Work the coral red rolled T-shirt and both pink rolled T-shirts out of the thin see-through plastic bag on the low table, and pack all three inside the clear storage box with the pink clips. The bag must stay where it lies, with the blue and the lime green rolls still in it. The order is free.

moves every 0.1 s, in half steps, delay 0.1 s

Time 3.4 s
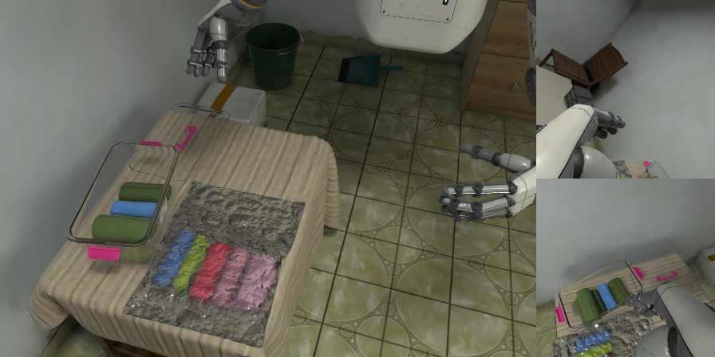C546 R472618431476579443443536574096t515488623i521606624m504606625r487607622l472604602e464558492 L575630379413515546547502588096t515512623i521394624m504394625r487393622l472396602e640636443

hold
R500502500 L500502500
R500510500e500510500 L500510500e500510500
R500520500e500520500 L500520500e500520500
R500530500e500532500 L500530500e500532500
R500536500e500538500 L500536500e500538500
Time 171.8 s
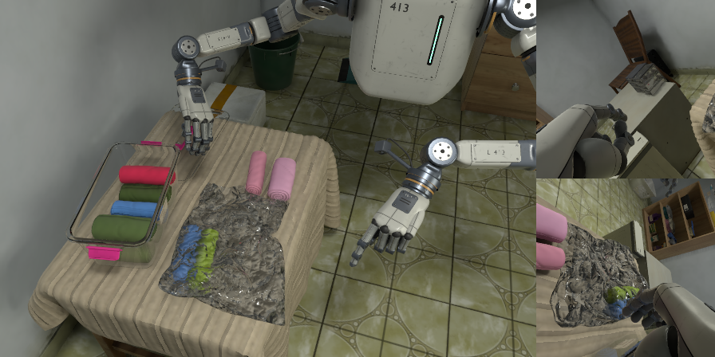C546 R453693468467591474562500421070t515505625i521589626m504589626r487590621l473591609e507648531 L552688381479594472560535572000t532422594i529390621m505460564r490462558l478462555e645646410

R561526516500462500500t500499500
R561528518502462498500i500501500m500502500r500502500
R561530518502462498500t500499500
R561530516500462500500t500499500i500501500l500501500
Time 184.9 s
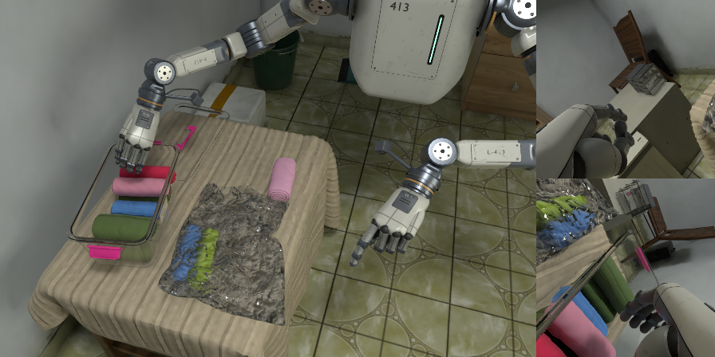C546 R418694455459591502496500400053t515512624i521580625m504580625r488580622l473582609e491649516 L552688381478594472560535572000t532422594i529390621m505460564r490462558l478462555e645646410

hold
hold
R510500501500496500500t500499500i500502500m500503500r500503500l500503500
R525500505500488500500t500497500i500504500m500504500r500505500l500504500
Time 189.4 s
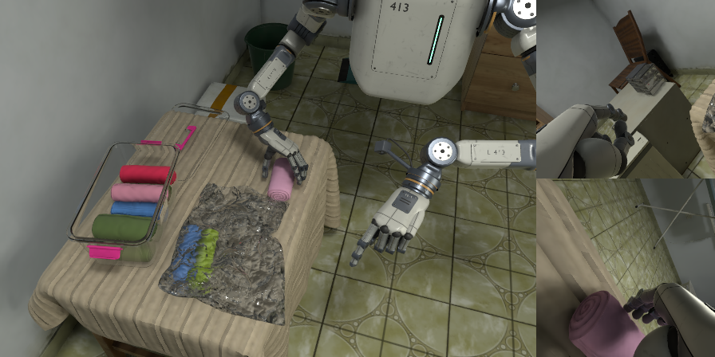C546 R507728471492591460598500482082t515499625i521595626m504595625r488596622l473596606e524651533 L552688381479594472560535572000t532422594i529390621m505460564r490462558l478462555e645646410

hold
Rt500505500i500496500m500494500r500495500l500497501
Rt500511500i500490500m500488500r500489500l500491503
Rt500511500i500490500m500488500r500489500l500493502
Rt500510500i500490500m500488500r500489500l500491501
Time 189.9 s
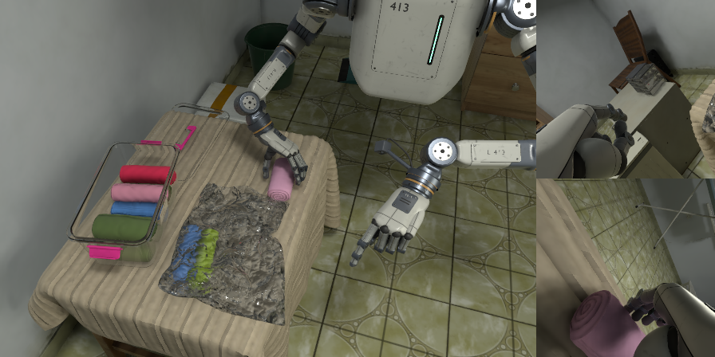C546 R507728471492591460598500482071t515504625i521590626m504589625r488590622l473592608e524651533 L552688381479594472560535572000t532422594i529390621m505460564r490462558l478462555e645646410

Rt500510500i500490500m500495500r500495500l500494500
Ri500495500m500495500r500495500l500494500
Rt500503500i500496500m500495500r500496500l500495500
Rt500497500i500495500
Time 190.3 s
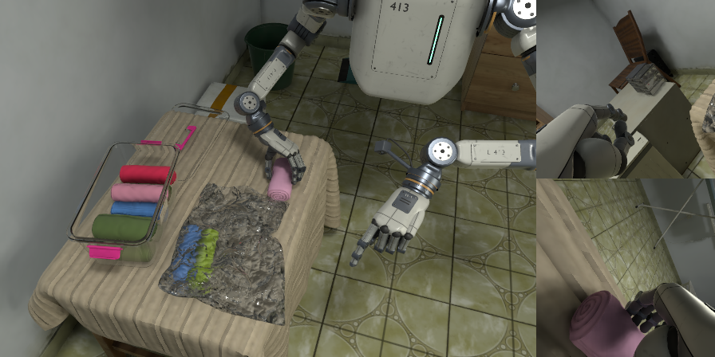C546 R507728471493591460598500482055t515512625i521581626m504581626r488581622l473583609e524651533 L552688381479594472560535572000t532422594i529390621m505460564r490462558l478462555e645646410

Ri500495499
Rt500501499i500500499m500499499r500497500l500497500
Rt500510499i500498499m500498499r500497500
Rt501517499i500494500m500496499
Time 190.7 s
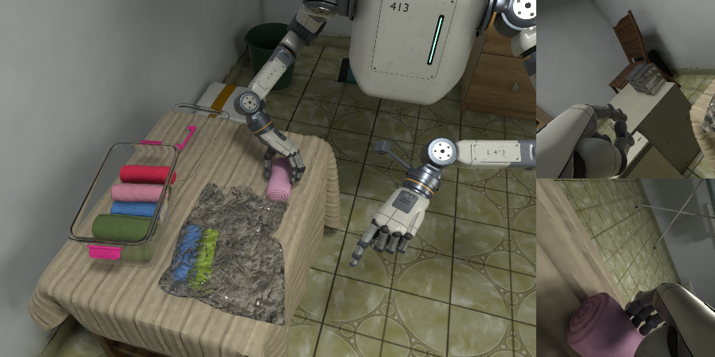C546 R507728471493591460598500482057t515507624i521580625m504579625r488576622l473578609e524651533 L552688381479594472560535572000t532422594i529390621m505460564r490462558l478462555e645646410

Rt501520498i500490499m500494499r500498500l500498500
Rt501519498i500490499m500493499r500496500l500497500
Rt501517498i500490499m500492499r500495500l500496500
Rt500516498i500490499m501492499r500494499l500496500
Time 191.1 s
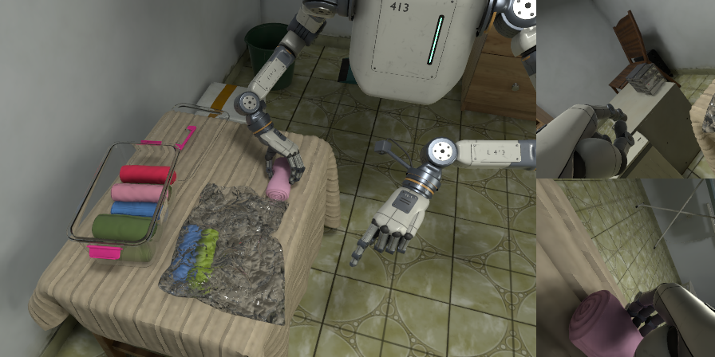C546 R507728471492591460598500482044t516517624i521576625m504576625r488574622l473574609e524651533 L552688381479594472560535572000t532422594i529390621m505460564r490462558l478462555e645646410

Rt500512498i500492499r500494499l500496500
Rt500509498i500494499r500494499l500497500
Rt500507499i500495499r500495500l500497500
hold
R500494500t500514498i500493499m500495499
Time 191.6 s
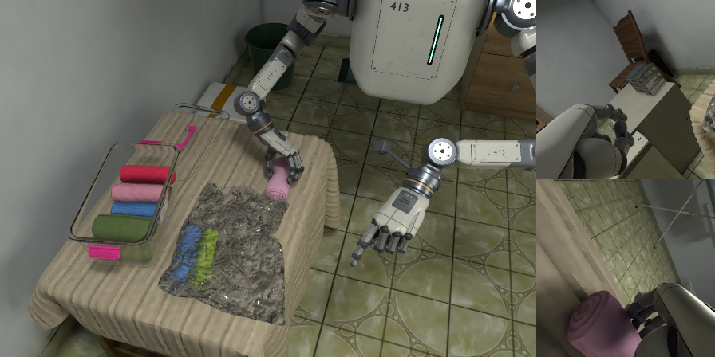C546 R507728471493591460598500482043t516516624i521574625m504572625r487570622l472569609e524651533 L552688381479594472560535572000t532422594i529390621m505460564r490462558l478462555e645646410

R500484500t500519497i500491499m500494499
R500468500500502500500
R495452497500506500500t500519497i500491499m500494499r500496499l500499500
R491438495500512500500i500490498m500493498
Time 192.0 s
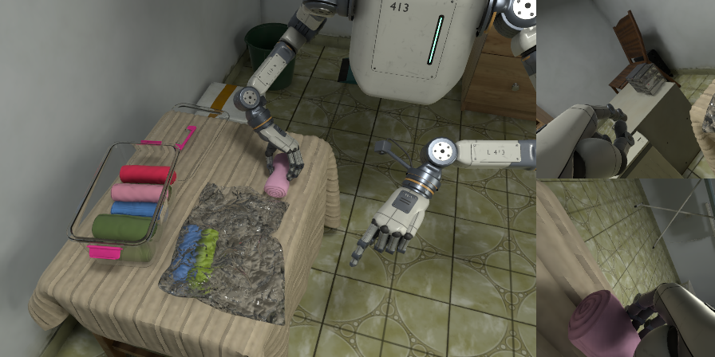C546 R507723471492592461598500481038t517519624i521572625m504571625r487569622l472568609e524649535 L552688381479594472560535572000t532422594i529390621m505460564r490462558l478462555e645646410

R485428494500518500500t500518496r500495499l500498500e517478518
R481422491500524498500t499516497m500493499l500498500
R474422487498526498500t499514497i499492498m500494499
R462432485500528500500t499512498i499493499m500495499r501496500
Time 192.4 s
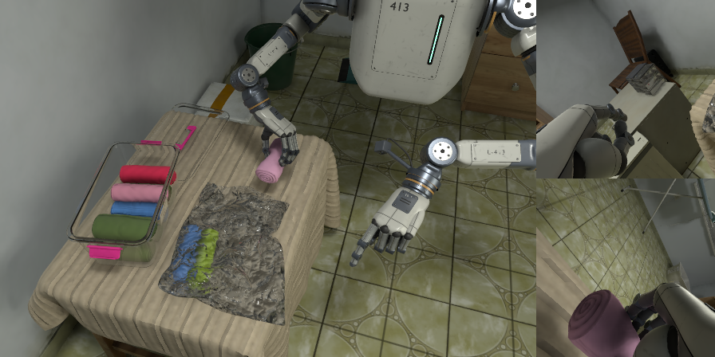C546 R503707469487592462594500467035t517520624i521571625m504569625r487567622l472566609e527644538 L552688381479594472560535572000t532422594i529390621m505460564r490462558l478462555e645646410

R451446481500532500500t499509498i500494499l500499500
R438456474500534500500t498507499i500496500m500496499e497528480
R430464473500536500500t498507499e494540471
R425468472500536500500r500497499
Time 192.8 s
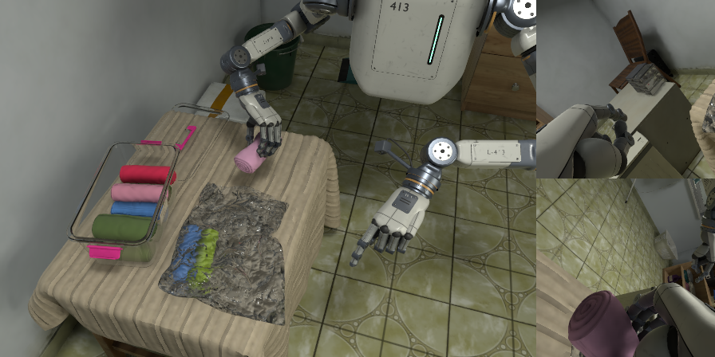C546 R491696465478592466584499445039t517517625i521572626m504569626r488566623l472565609e526645538 L552688381479594472560535572000t532422594i529390621m505460564r490462558l478462555e645646410

R426470474500536502500t499509499m500496499
R423472472500538502500i500496499
R425474470500536502500
R419480469500536502500
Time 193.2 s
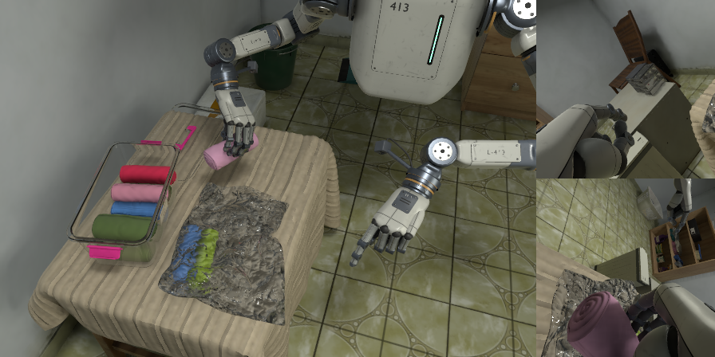C546 R473689458469592475563500422041t516515625i521572626m504570626r487565622l472565609e517651532 L552688381479594472560535572000t532422594i529390621m505460564r490462558l478462555e645646410

R415488469500536500500t499512499i500494499
R413496470500534500500t499514498i500493499e446504473
R411500468500534502500m500495499
R410500466500534502500t499513498i500494499
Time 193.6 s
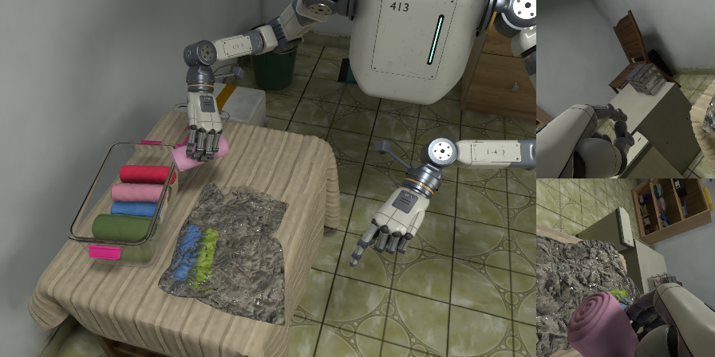C546 R456687453464592483544500410040t516516625i521571626m504570626r487565622l472565609e509652527 L552688381479594472560535572000t532422594i529390621m505460564r490462558l478462555e645646410

R410500466500534502500t499511499i500495499
R411502468500534502500t499509499i500496499m501496499
R409502468500534502500t499508499m501497499
R411502468500532502500t499508499i500497499
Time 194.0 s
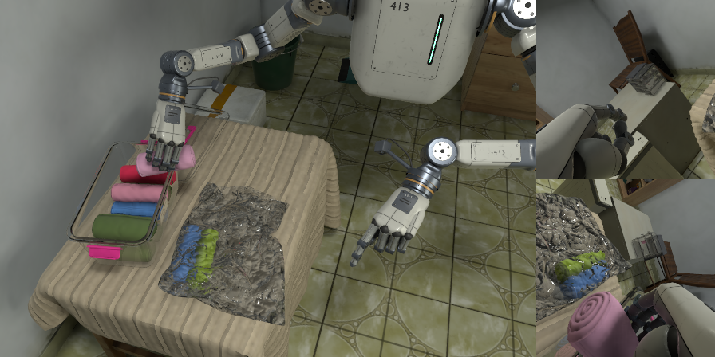C546 R436687446461592493519500402041t516515625i521572626m504569626r487565622l472565609e497653517 L552688381479594472560535572000t532422594i529390621m505460564r490462558l478462555e645646410

R415504467500532502500
R427510470500530500500t499512498i500495499m500496498
R442516474500524502500t499517498i500492499m500494498
R463518481500516502500t500522496i500490498m500493498
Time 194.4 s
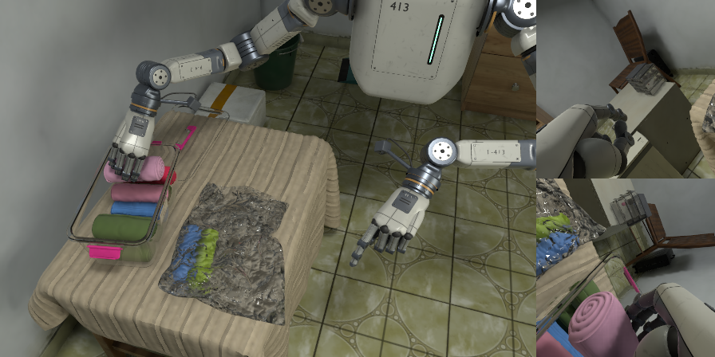C546 R419689439460592502496500400041t516515625i521572625m504570626r487565622l472565609e487652506 L552688381479594472560535572000t532422594i529390621m505460564r490462558l478462555e645646410

R480516487500510502500t500522496i500489498m500493498
Rt500518497i500492498m500494498
Rt499512498i500494499m500495499
Rt499509499i500495499m500496499r500497499l500499500
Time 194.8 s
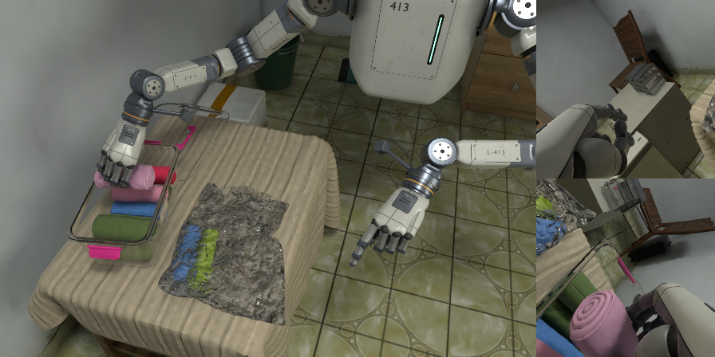C546 R415691437460591505489500401035t517519625i521570625m504569626r487565622l472565609e485652501 L551688381479594472560535572000t532422594i529390621m505460564r490462558l478462555e645646410

R500500500t499508499i500496500
Rt499507499
R500500500i500496499m500496499
R500502500t499508499r500498500
R500508500i500497499m500498499r501500500l500502500
R500518498t499507499r500501500l500503500
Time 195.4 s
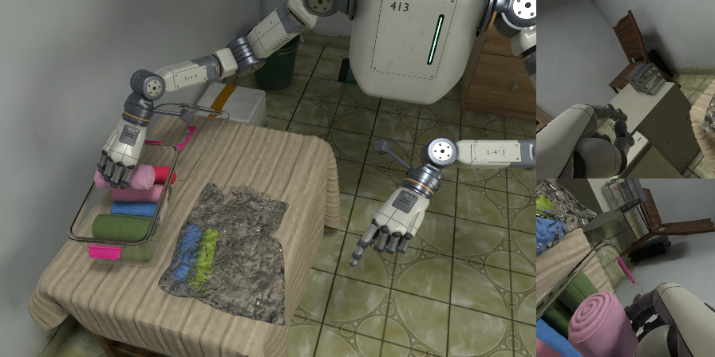C546 R415692437459591504489500401041t516515625i521571626m504569626r487564622l472564609e485653501 L552688381479594472560535572000t532422594i529390621m505460564r490462558l478462555e645646410

R499532494500498500500t499514498i500494499m500495498r500498499l501500500
R499544492500496500500t500521497i499490498m501493498
R499550490500494500500t500524495i499488497m501492497
R499552492500494500500
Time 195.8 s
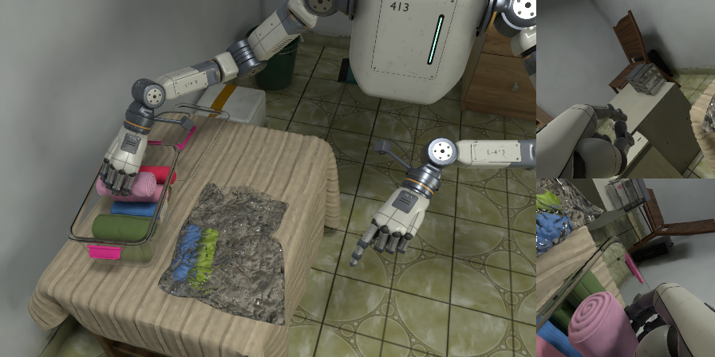C546 R414698436460591504491500400039t516516625i521571626m504569626r487565622l473565609e486654499 L552688381479594472560535572000t532422594i529390621m505460564r490462558l478462555e645646410

R499550492498496500500t500520496i500490498m500493498
R499548494498496500500
R500540498
R500532500500498502500i500490498m500493498r500497500l500499500
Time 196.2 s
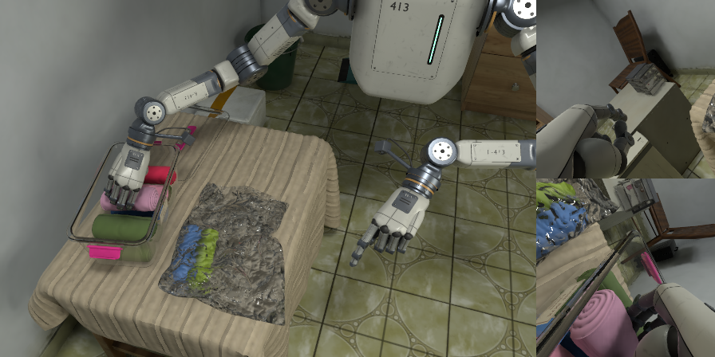C546 R414709434460592502495500400033t517521624i521569625m504568626r487565622l473565609e486655495 L552688381479594472560535572000t532422594i529390621m505460564r490462558l478462555e645646410

R502526502t499515497i500491498
R501522504t499512498i500493499m500494499
R501516506t499510499i500494499m500495499
R501512504t499508499i500495499r501496499l500499500
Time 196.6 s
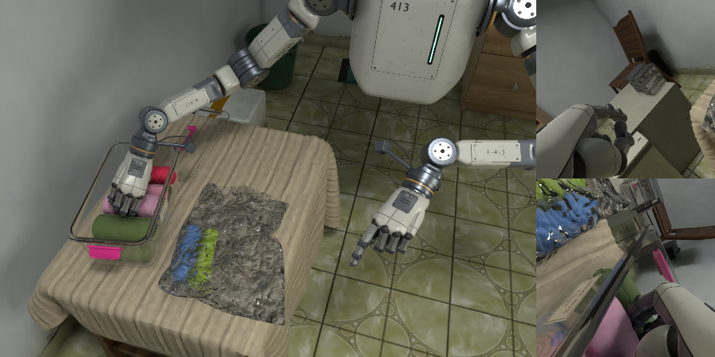C546 R414715435459591501495500400033t516521625i521569626m504568626r487564622l473564609e487656493 L552688381478594472560535572000t532422594i529390621m505460564r490462558l478462555e645646410

Rt499508499i500495499
R502508502t499508498m501495498
Rt499508499i500495499
Rt500508499i500496499
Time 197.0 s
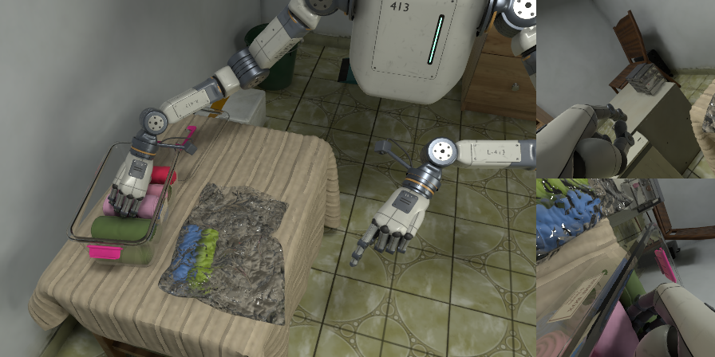C546 R414716435458591501496499400038t516517625i521570626m504568626r488564622l473563609e487656493 L552688381478594472560535572000t532422594i529390621m505460564r490462558l478462555e645646410

Rt500512499i500494499
R500500500500500500500t501517497i500491498m500493498
Rt501519497i500490498
hold
hold
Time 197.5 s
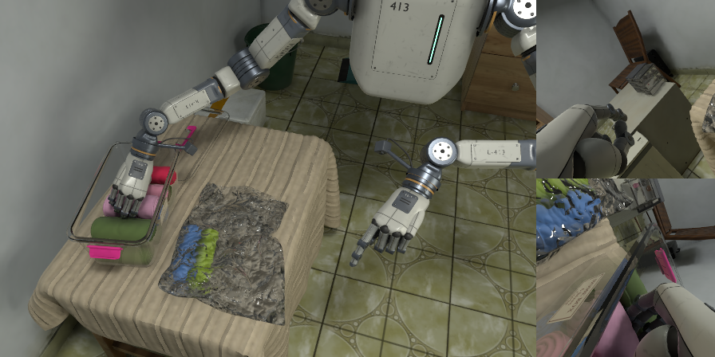C546 R414716435458591501496499400035t516519625i521569626m504567626r488564622l473563609e487656493 L552688381478594472560535572000t532422594i529390621m505460564r490462558l478462555e645646410

R500500500
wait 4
Rt500514497i500493498m500495498r500498499l500501500
Rt500509499i500497499m500499499r500503500l499506501
Rt499504499i500502499m500503499r500507500l500510500
Rt499503500i500502500m500504499r500507499l500510500
Rm501502499r500506499
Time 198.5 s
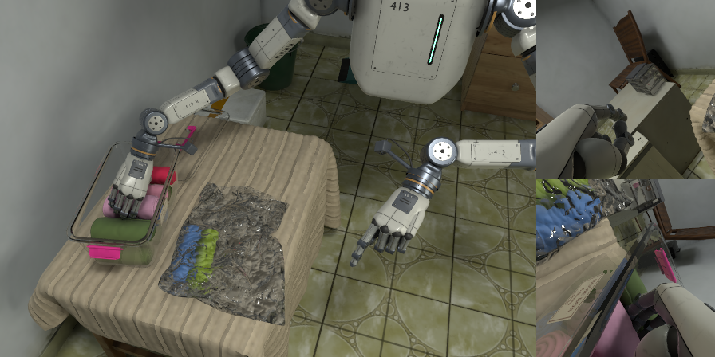C546 R414715435458591501495499400041t515517625i521574626m503572626r488569622l472570609e487656493 L552688381479594472560535572000t532422594i529390621m505460564r490462558l478462555e645646410

Ri500499500m501501499r500506499l500504500
Rt500505499i500499499m501501499l500503500
Rt500506499r500502500
Rt500502499i499501499m500503499r500503501l500505500
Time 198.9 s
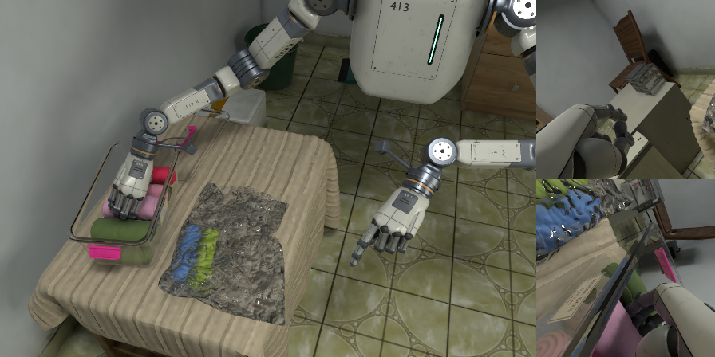C546 R414715435458591501495499400046t515516625i521577626m504576625r488576621l472576609e487656493 L552688381479594472560535572000t532422594i529390621m505460564r490462558l478462555e645646410

Rt500503499i499499499l500503500
Rt500499499i500502500m500505499r500505500l500506500
Rt500499499m500505499l500504500
Rt500499500i500501500m500504500
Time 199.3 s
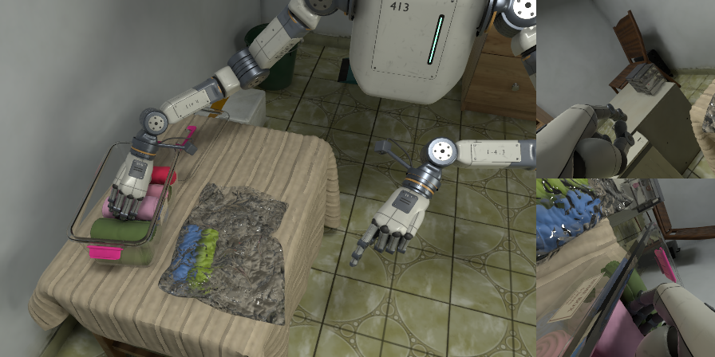C546 R414715435458591501495499400052t515514624i521581625m504581624r487580622l472582609e487656493 L552688381479594472560535572000t532422594i529390621m505460564r490462558l478462555e645646410

Rt500498500m500503501r500502500l500502500
Rt500496500i500502500m500505501r500503500l500503500
Rt500496500
hold
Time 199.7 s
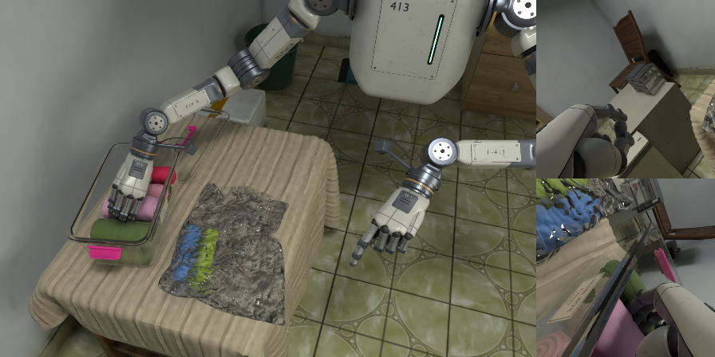C546 R414715435458591501495499400058t515512624i521584625m504584625r487583622l472586609e487656493 L552688381478594472560535572000t532422594i529390621m505460564r490462558l478462555e645646410

Rt500496500r500501500l500501500
R500500502i500501500m501503500r500501500
R501498504502500498500t500496500r500501500
R501488504t501495500m501504500r500502500l500501500
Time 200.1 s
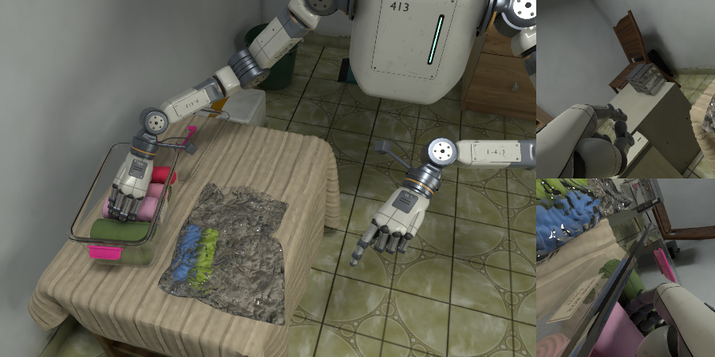C546 R414715435459591501495499400062t514510624i521586625m504586625r487585621l472587609e487656493 L552688381478594472560535572000t532422594i529390621m505460564r490462558l478462555e645646410

R501476504502500498500t501495501m500503501
R502460502t501494500i500502500m500504500r500503500l500503500
R502444500t500495500m500501500l501501500
R506432499t500499500i500502500r500503500l501502499
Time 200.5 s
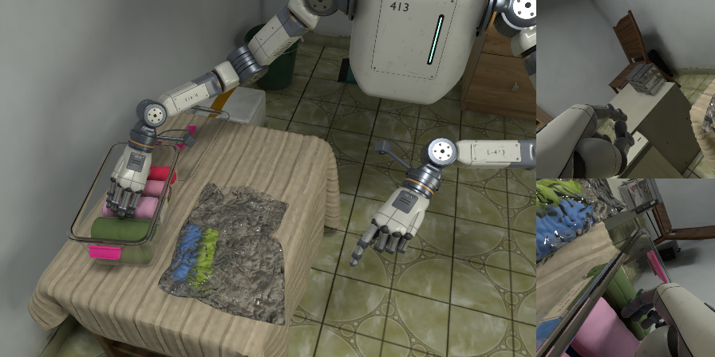C546 R415709435460591502495500400070t515504624i521587625m504590625r487587622l472590609e486655495 L552688381479594472560535572000t532422594i529390621m505460564r490462558l478462555e645646410

R506426499t500502500m500499500
R506436497m500499500r500501500
R504454497l499503499
R502474498
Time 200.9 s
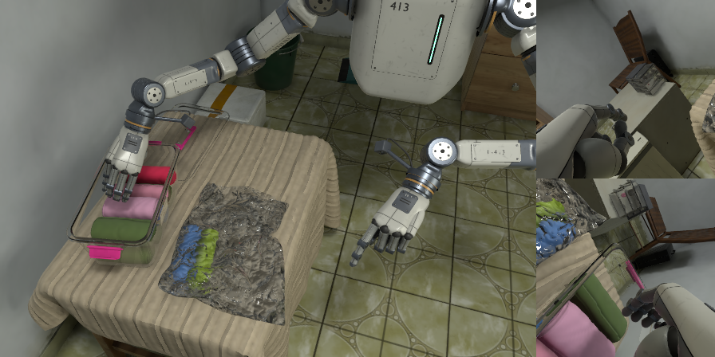C546 R416694435460591502495500400070t515505624i521588625m504589625r487589622l474588610e485653500 L552688381478594472560535572000t532422594i529390621m505460564r490462558l478462555e645646410

R502490500
hold
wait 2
Rt506504501i500505500
Rt534523499i501519496m500510500r500505500l499503499
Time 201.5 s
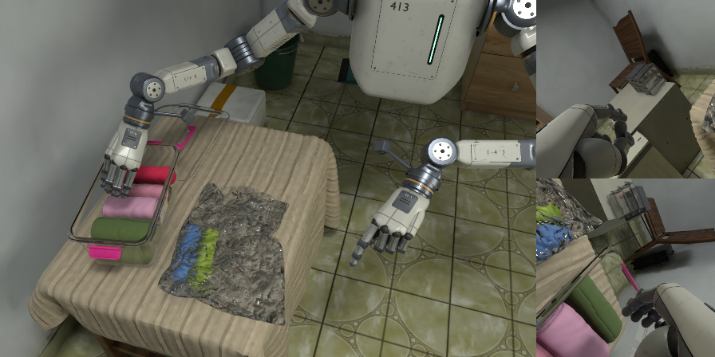C546 R416692435460591502495500400069t516505624i521588625m504589625r487589622l473589609e484652501 L552688381479594472560535572000t532422594i529390621m505460564r490462558l478462555e645646410

Rt553548485i503534489m500529499r499517499l497507498
Rt547568466i505543478m500550487r497539489l492520490
Rt512573454i504534478m500549478r496544480l489529481
Rt488553464m500527484r496534479l491526479
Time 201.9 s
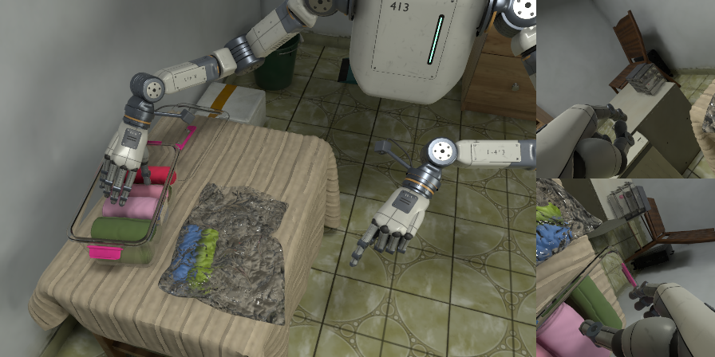C546 R416692435460591502495500400058t570549611i524624614m504621623r486610620l470596607e484652501 L552688381479594472560535572000t532422594i529390621m505460564r490462558l478462555e645646410

Ri501507493m500511491l494518483
Rt489510494i500501498m500506494r499506494l497507492
Rt494504498i500501499l499503496
R508502497499500496500i500501498l499502497
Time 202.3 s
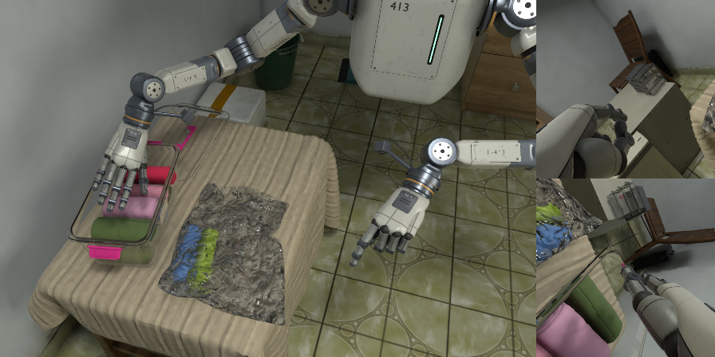C546 R416692435460591502495500400030t559602575i526642599m504650605r482644599l460622586e484652501 L552688381479594472560535572000t532422594i529390621m505460564r490462558l478462555e645646410

R519504493497500492500t498501501r500501499l500501499
R541508486492500487500t499500500i501502497
R562514481487502482500i501503497
R577518475483502476500t498501499l500500499
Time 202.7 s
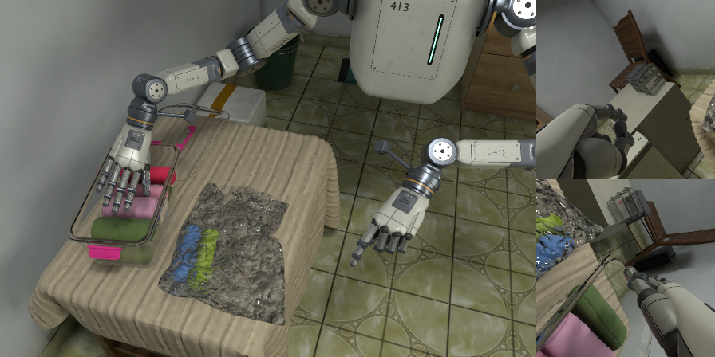C546 R421693433465594500495498400029t556603575i526641600m504653602r482645597l460623585e486653501 L552688381479594472560535572000t532422594i529390621m505460564r490462558l478462555e645646410

R583518474482502472500t499501500
R585520474482502472500t496502500i500501498l500500499
R585522472484502474500t498501500i500500499l500500501
R582528468487502480500t501500500i500499500
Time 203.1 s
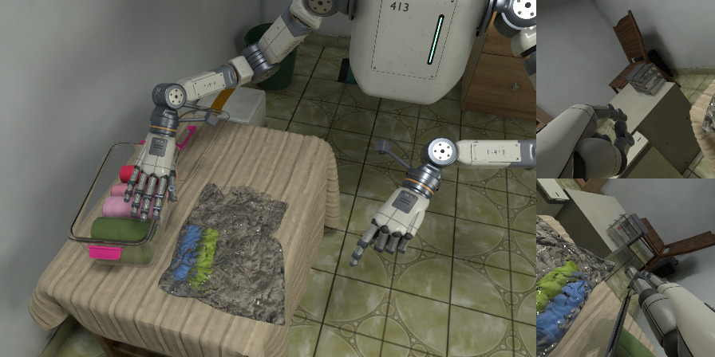C546 R442698427485598486492485402029t554605574i527644596m504653602r482645597l460623584e497661503 L552688381479594472560535572000t532422594i529390621m505460564r490462558l478462555e645646410

R580536467492500485500t501499500
R576544463499496490500t501499500
R571548460501494496500t501500500
R571552460504494499500
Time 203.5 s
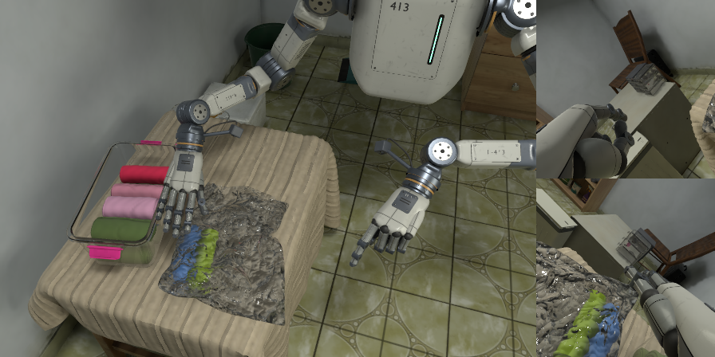C546 R457705420495598482490482402030t556603574i527643597m504653602r482645597l460623585e504665502 L552688381479594472560535572000t532422594i529390621m505460564r490462558l478462555e645646410

R571554460504494499500
R569552460504492499500
R569552460504492499500
R562552465504494499500t499500500
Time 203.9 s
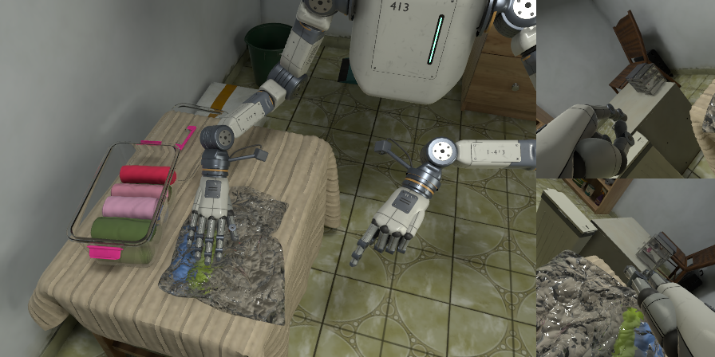C546 R474718411496599485496485401030t556604574i527643597m504653602r482645597l460623586e514669495 L552688381479594472560535572000t532422594i529390621m505460564r490462558l478462555e645646410

R547550473502496500500
R530550482502498500500e498502488
R515548490504500499500e487498492
R505546495
